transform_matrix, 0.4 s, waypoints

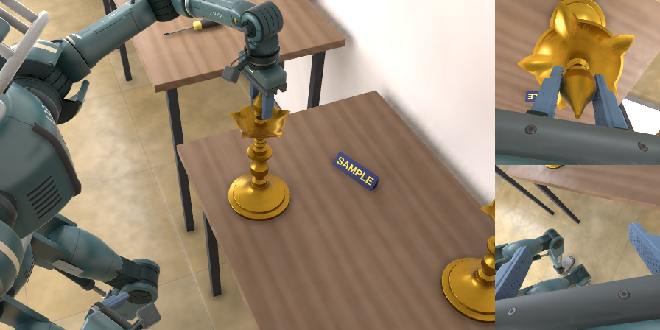R 345 -270 277, 23 70 -67, 84 -49 -23, 110. L 503 221 292, 1 1 -100, -55 84 0, 34. Base. Camera 507 -647 1032, -3 69 -73, 100 4 0
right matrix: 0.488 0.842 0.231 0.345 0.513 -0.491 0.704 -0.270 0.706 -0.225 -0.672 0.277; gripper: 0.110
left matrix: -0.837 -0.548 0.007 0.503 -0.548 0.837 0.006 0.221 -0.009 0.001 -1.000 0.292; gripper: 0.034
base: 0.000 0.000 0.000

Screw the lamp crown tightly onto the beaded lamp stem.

right matrix: 0.488 0.842 0.231 0.345 0.513 -0.491 0.704 -0.270 0.706 -0.226 -0.672 0.277
left matrix: -0.989 0.151 0.007 0.505 0.151 0.988 0.014 0.220 -0.005 0.015 -1.000 0.294; gripper: 0.000
